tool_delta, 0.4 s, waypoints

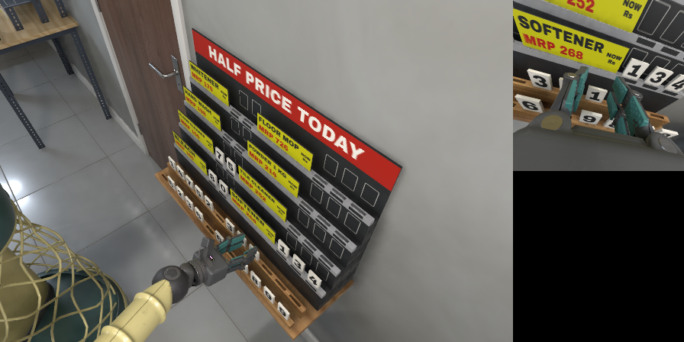R -40 867 487, 72 35 60, 64 0 -77, 44. Base. Camera 989, 0 74 67, 100 1 0

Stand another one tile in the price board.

R483505506499501500500 B500500500
